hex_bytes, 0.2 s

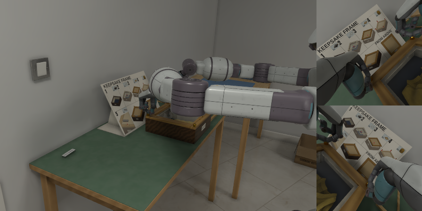R 74 530 1550, -1 100 0, -97 -1 23, 0, tips 24 48 132, 28 65 134, 9 54 86. L -45 532 1331, -1 100 3, 72 2 -69, 0, tips 24 -49 131, 28 -64 133, 9 -56 79. Base. Camera 637, 1 34 94, 100 -3 0

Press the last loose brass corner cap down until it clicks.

7F980283C800800800FFF80A8377EA80A7BB7DA8008007E7800800800800800800FFF800800800800800800800800800800800800
